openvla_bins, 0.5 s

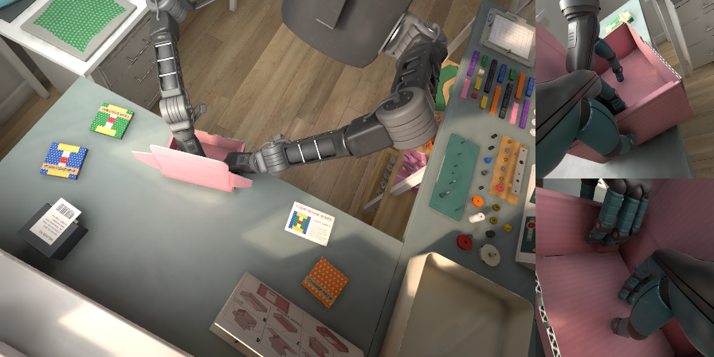R -230 -45 1076, -13 36 93, 45 85 -26, 28, tips 15 26 124, 21 68 126, 4 69 125, -13 70 121. L -104 -31 1064, -17 33 93, 97 23 9, 19, tips 15 -32 123, 21 -66 125, 4 -67 125, -12 -72 121. Base. Camera 1814, 13 -34 -93

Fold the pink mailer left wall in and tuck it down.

128 128 128 128 128 128 76 128 128 128 128 128 128 128 128 128 128 128 128 129 128 127 130 118 131 7 129 123 126 128 131 127 128 130 127 128 129 128 128 128 128
